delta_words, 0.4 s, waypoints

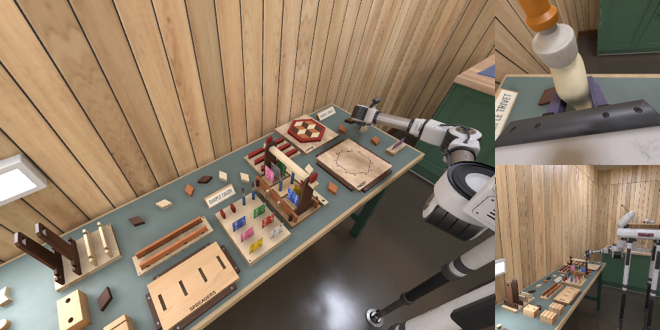R 593 740 1021, 54 57 61, 75 -1 -66, 37. Base. Camera 809, -3 72 69, 100 4 0

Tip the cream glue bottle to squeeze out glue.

R left 2 up 31 near 3 ccw 1 close 3 B500500500
